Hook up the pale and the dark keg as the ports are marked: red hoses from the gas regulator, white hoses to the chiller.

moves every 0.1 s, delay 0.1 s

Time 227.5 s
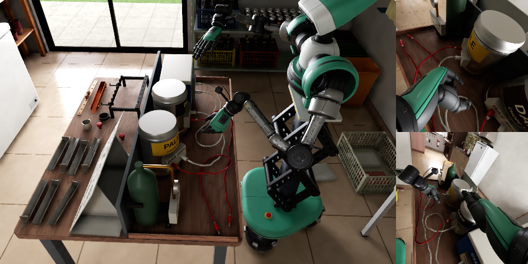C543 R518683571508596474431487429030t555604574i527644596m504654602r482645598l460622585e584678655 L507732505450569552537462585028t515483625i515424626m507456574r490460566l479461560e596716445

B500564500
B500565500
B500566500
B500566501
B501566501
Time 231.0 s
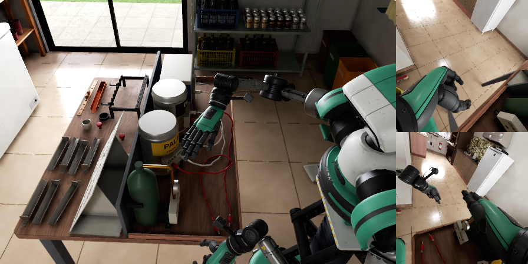C543 R510683424508596474431487429030t555604574i527644596m504654602r482645598l460622585e576678506 L499732358450569552536462585028t515483625i515424626m507456574r490460566l479461560e588716296

Rt523464522i493483516m499453524r501476516l501490509
Rt513434540i491475521m500407507r504425517l507453519
Rt477412544i492468520m502404468r507401482l516423498
Rt445416531m503437450r507423454l516430470
Rt446445512m502479462l518464457
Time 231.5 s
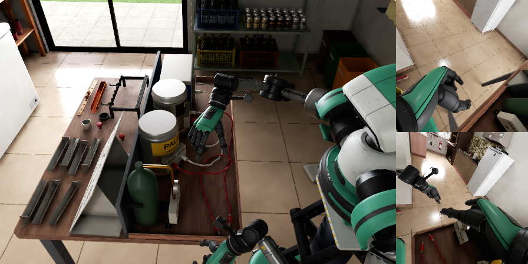C543 R510683424508596474431487429037t563530619i517612621m505552600r488555604l462555598e576678506 L499732358450569552536462585028t515483625i515424626m507456574r490460566l479461560e588716296

Rt470471499l509494473
Rt490487497i499503499m500500496r500499493
Rt493495499r500500495l501500497
Rm500500499
R500501500t496507501i500496501l500500499
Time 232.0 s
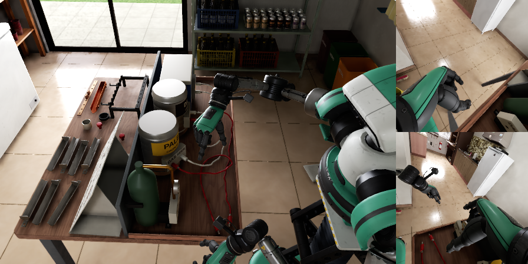C543 R510683425508596474431487429071t518488623i515605624m506544575r490540567l479539560e576678506 L499732358450569552536462585028t515483625i515424626m507456574r490460566l479461560e588716296

R501506500499501499500t499512501i500490501
R502515499498503497500t500516501i500489501
R503527499496505495500t500513500i500488500
R503537499494506494500t500512500i500487500
R504547499492508492500t500513500i500487500
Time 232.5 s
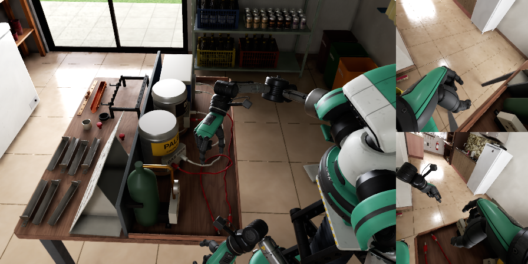C543 R511691424511595470427487433047t515505624i515591625m506543574r490540566l479539560e578681507 L499732358450569552536462585028t515483625i515424626m507456574r490460566l479461560e588716296

R505553498491509491500t500515500i500487500
R506556498491509491500i500488500
R506556498492509491500t500503500i500496500l500500499
R505556498492510491500t500511498i501487498m500500497r500501498l500500498e517514504
R505556498491510491500t500501500i500497500m500501500r499500500l501500500e516514502
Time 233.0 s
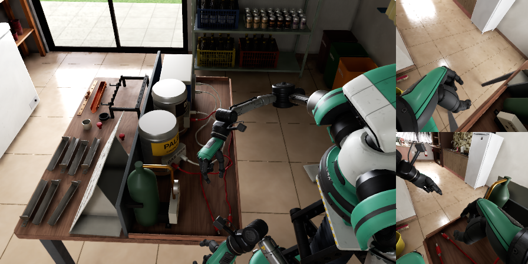C543 R514719422519586453415490447024t515520624i515575625m506543574r490540566l479539559e589691510 L499732358450569552536462585028t515483625i515424626m507456574r490460566l479461560e588716296

R505557499491510491500t500504499i500494499m500501500l501500500e514516499
R506556499492509491500t501513497i501486497m500500499r500500498l500500499
R505551499493509491500t500498501i500502501m500500501r500500501l500500501
R504544498493508493500i499505501l500500501
R503531498495505495500t499491502m500500502
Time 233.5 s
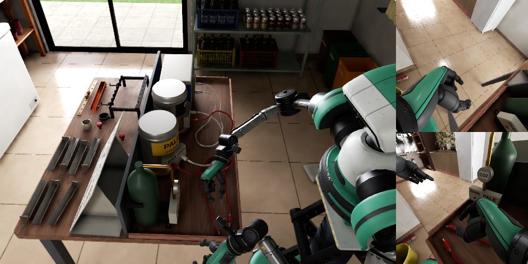C543 R517747421523574437407498464010t516529623i516564624m506544573r490540565l479539559e596699509 L499732358450569552536462585028t515483625i515424626m507456574r490460566l479461560e588716296

R502519499497503497500
R501509500499502499500
R500505501
R500501500
hold
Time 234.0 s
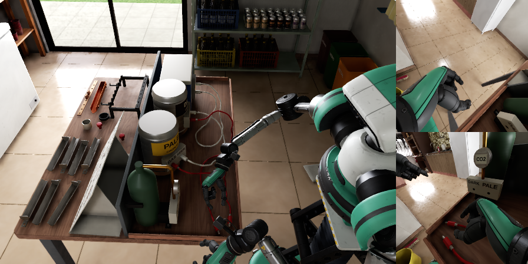C543 R518755420522571433405500468020t515522624i515571625m506544574r490540566l479539560e598704507 L499732358450569552536462585028t515483625i515424626m507456574r490460566l479461560e588716296

hold
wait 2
R499504496
R499509491
R498516484500499499500
R497520481
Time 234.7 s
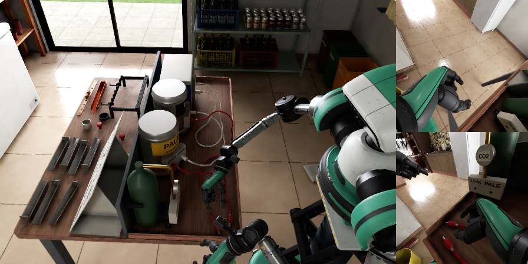C543 R518757418523571433405500467020t515522624i515571625m506544574r490540566l479539560e597705506 L499732358450569552536462585028t515483625i515424626m507456574r490460566l479461560e588716296

R497517483500499500500
R498511489500499500500
R500506494
R500503498
R500501499
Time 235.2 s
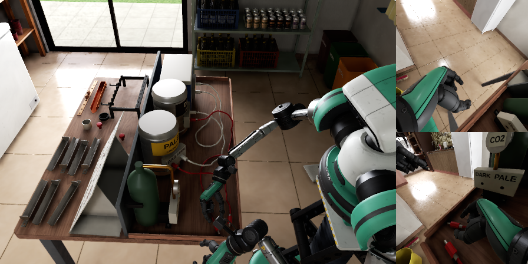C543 R516764411525571434406501466020t515522624i515571625m506544574r490540566l479539560e594710500 L499732358450569552536462585028t515483625i515424626m507456574r490460566l479461560e588716296

hold
hold
hold
R502506496500500501500t500504500i500496500
R503512491t501509499i501493499m500500499r500500499l500500499
R503515490t500503500i500499500m500499500r500500499
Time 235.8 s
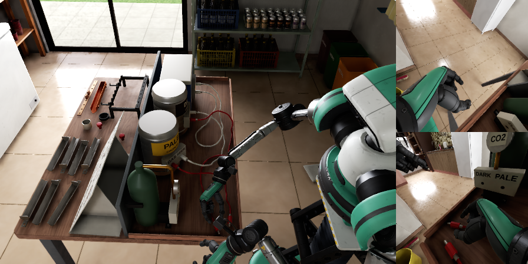C543 R516765411524571434406500466019t515523624i515571625m506544574r490540566l479539560e593711499 L499732358450569552536462585028t515483625i515424626m507456574r490460566l479461560e588716296

R502513492t500504499i500497499m500500499
R501509496t500512497i501489497m500500498r500500498l501500498
Rt500501500i500499500m500501500r500500501l501500500
Rt500507498i501494499m500500499r500500499l500500499
Rt500504499i501497500m500500497r500500497l500500497
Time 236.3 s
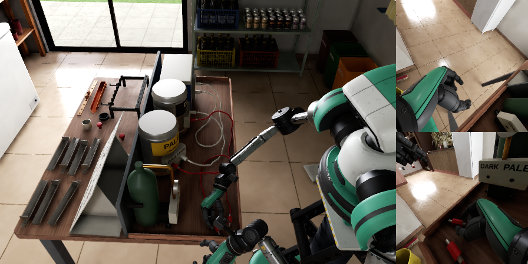C543 R517770407524571434406500466006t516532623i516563624m506544573r490540565l479539558e593714496 L499732358450569552536462585028t515483625i515424626m507456574r490460566l479461560e588716296

Rt500504499r500500497l501500497
Rt500507498i501493498m500500497r500500497
Rt500512497i501489497m500500497r500500497l501501498
Ri501488497m500500497l500500498
Ri501489497m500500497r500500497l500500498
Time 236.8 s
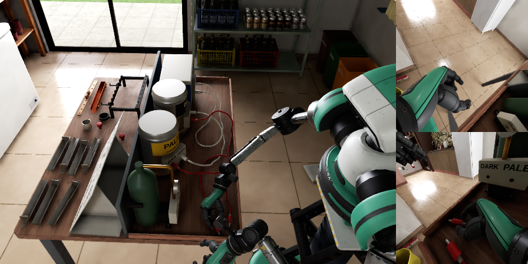C543 R517770407524571434406500466005t516533623i516562624m507544569r490540561l479539555e593714496 L499732358450569552536462585028t515483625i515424626m507456574r490460566l479461560e588716296

Rt501514496i502487496m500500497r500501497l500500498
Rt501518494i503482494m500500497l500501498
Rt501522492i503479492m500500497
Rt502525490i504475490m500501498r500501499l500501499
R501499500t502528487i504472487l500501499
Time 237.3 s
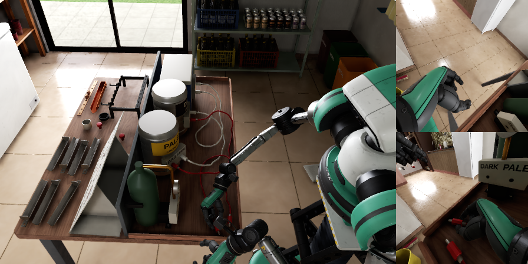C543 R517770407524571434406500466004t516534623i516562625m507544564r490541557l479540552e593714496 L499732358450569552536462585028t515483625i515424626m507456574r490460566l479461560e588716296

R501496500t503531485i506470485m500501499r500501499
R500490500t503530486i506471486r499501499l500501499
R500483499t502522492i503477491
R500481499t501514495i502485495m500501499r500501499l500501499
R500484500t501514496i502486496m500500499r500501499e497491506
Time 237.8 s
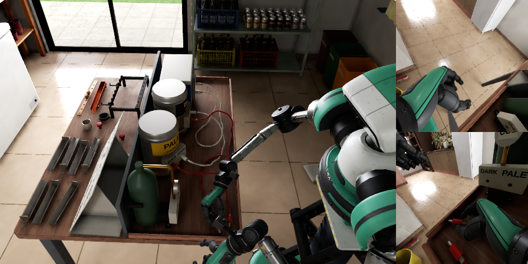C543 R518766407524571434406500466004t515535623i515562625m507545563r490542556l478542551e593712498 L499732358450569552536462585028t515483625i515424626m507456574r490460566l479461560e588716296

R500489500
R501494500499499500500
hold
hold
hold
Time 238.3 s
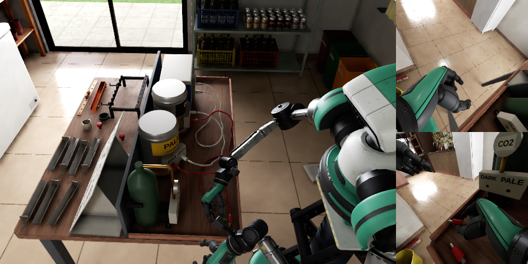C543 R518762407524571433406499465004t515534624i515562625m507545562r490543555l478542550e593710499 L499732358450569552536462585028t515483625i515424626m507456574r490460566l479461560e588716296

R500493500
R500486501500502500500t502512496i502488496m500500501
R498483503500507499500t502511496i502489496
R498486504499512497500t502510497
R498491505497515496500t501510497i502490497
R497495506497517496500t501509497
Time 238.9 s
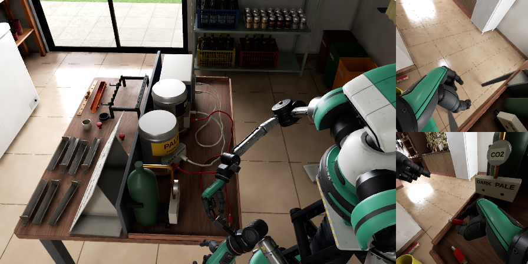C543 R517756408519570431403501474005t515534624i516562625m507545563r490543555l478542550e594707502 L499732358450569552536462585028t515483625i515424626m507456574r490460566l479461560e588716296

R496498507497519495500i501491497
R496498506497519495500
R497499506497519495500i501490497
R496499506498520495500i501491498
R496499506498520495500
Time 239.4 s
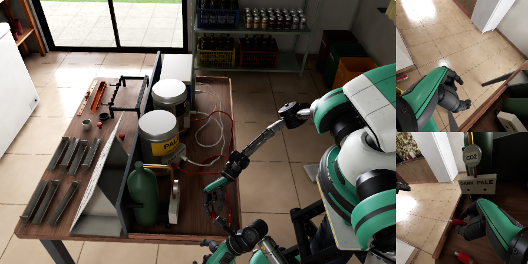C543 R514754411500565424401508507005t515534624i515562625m507545563r490543555l478542550e602712502 L499732358450569552536462585028t515483625i515424626m507456574r490460566l479461560e588716296

R496498507497520496500t502512496i502488496
R496498507497519496500t502513496i502485495
R496499506498519495500t503515495i503483494
R495499506498519495500t503517494i503482493e511518480
R495499506498520496500t504519493i504480492e510516479
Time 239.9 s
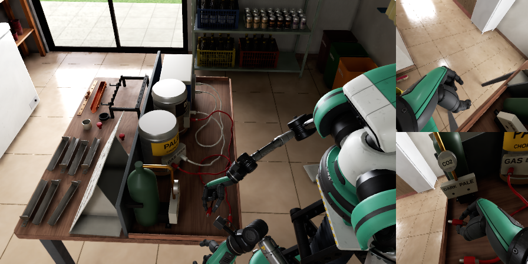C543 R511754415479563425410517540004t514534623i515562625m507545563r490543555l478542550e612723493 L499732358450569552536462585028t515483625i515424626m507456574r490460566l479461560e588716296

R496498505497520496500t503516495i502483494
R496498505497519495500t503514495i501486495
R496499505498519495500t503516494i501484494
R495498505498519495500t504514495i502486495
R496498504498519495500t504516495i503484495
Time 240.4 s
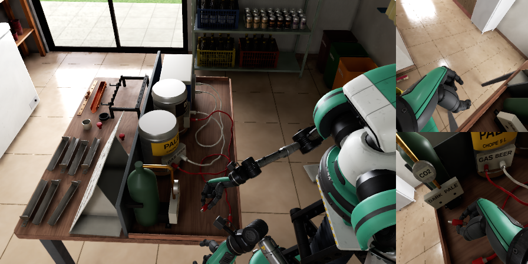C543 R508753419458562434431526568004t514534623i515562625m507545563r490543555l478542550e616730481 L499732358450569552536462585028t515483625i515424626m507456574r490460566l479461560e588716296

R496499505498519495500t504514496i502486496
R496498505498520496500t504516495i503484495e496508474
R495498505497520496500t503514496i502485495
R495498504497519495500t503511497i502487496
R495498504498519495500t503507498i501491497e486502480
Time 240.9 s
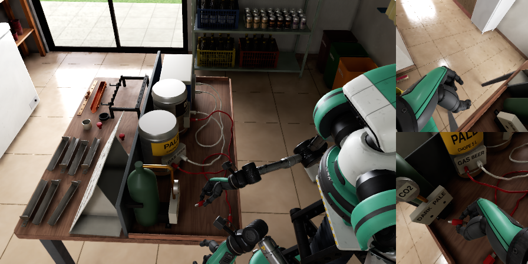C543 R506752422442563448461534585004t515535624i516563626m507545563r490543555l478542550e614735467 L499732358450569552536462585028t515483625i515424626m507456574r490460566l479461560e588716296

R495498504498519495500e478498491
R495499504498519495500e474496498
R495499504497519495500e472494498
R494498505497519495500e476495492
R495498504498517496500t503509497i501490497e482497485
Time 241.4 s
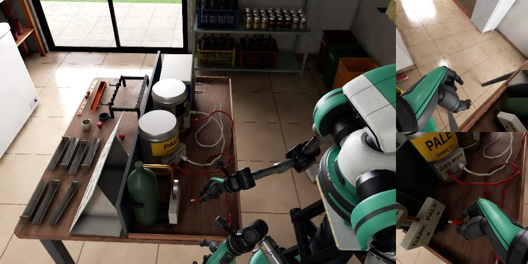C543 R503751425432566468495540592005t515534624i516563625m507545563r490543555l478542550e603734462 L499732358450569552536462585028t515483625i515424626m507456574r490460566l479461560e588716296

R495498503498515496500t503508498i500491498e487498482
R492498502499510497500
R490499501499505499500i501491497
R492500501
R495499501500501500500
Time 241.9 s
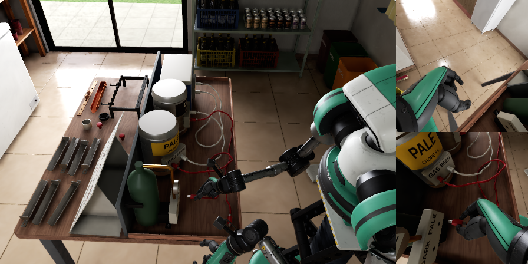C543 R499751427430569481517542589005t515534624i515563626m507545563r490543555l478542550e596733455 L499732358450569552536462585028t515483625i515424626m507456574r490460566l479461560e588716296

hold
hold
R501500500
hold
hold
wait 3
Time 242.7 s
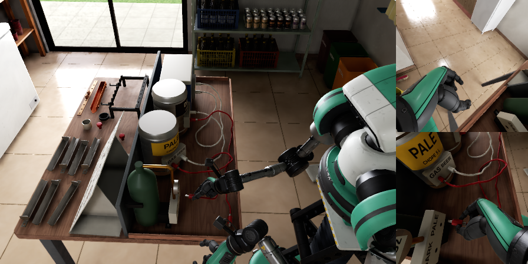C543 R498751427430569482518542589005t515534624i516563625m507545563r490543555l478542550e595732454 L499732358450569552536462585028t515483625i515424626m507456574r490460566l479461560e588716296

hold
R498500499500498499500
R495500498500497499500
R493500497500496498500
R492501496500495498500
R490500497500496499500
R489500498500497499500
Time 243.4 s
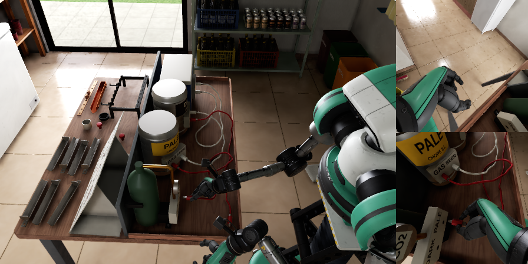C543 R495751426433571478514542590005t515534624i516563625m507545563r490543555l478542550e593732454 L499732358450569552536462585028t515483625i515424626m507456574r490460566l479461560e588716296

R490500499
R493499499
R497499500
Rt503509497i501490497
Rt503511496i501488496l500500501
